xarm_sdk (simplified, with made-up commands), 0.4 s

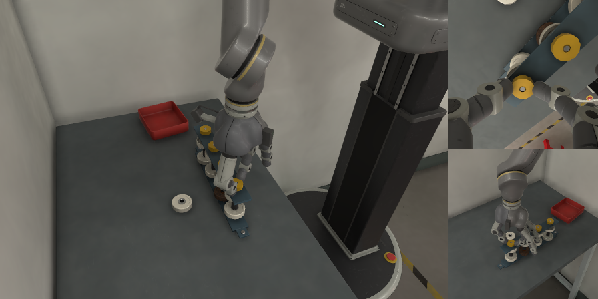R 506 169 121, 0 0 -100, -76 -65 0, 23, tips 0 -25 175, 30 95 177, 0 21 177, -30 95 176. Base. Camera 725 641 629, -29 -72 -63, -94 35 2
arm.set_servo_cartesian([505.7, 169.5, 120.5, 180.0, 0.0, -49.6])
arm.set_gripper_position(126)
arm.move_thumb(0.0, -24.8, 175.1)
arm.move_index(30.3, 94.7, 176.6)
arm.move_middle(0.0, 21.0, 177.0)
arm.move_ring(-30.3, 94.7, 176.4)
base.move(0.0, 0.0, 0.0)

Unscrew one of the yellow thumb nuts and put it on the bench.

arm.set_servo_cartesian([505.9, 168.8, 122.4, 180.0, 0.0, -47.1])
arm.set_gripper_position(48)
arm.move_thumb(0.0, -23.8, 175.1)
arm.move_index(30.3, 94.8, 176.6)
arm.move_middle(0.0, 20.1, 177.0)
arm.move_ring(-30.3, 94.3, 176.4)
base.move(-0.1, 0.0, 0.0)
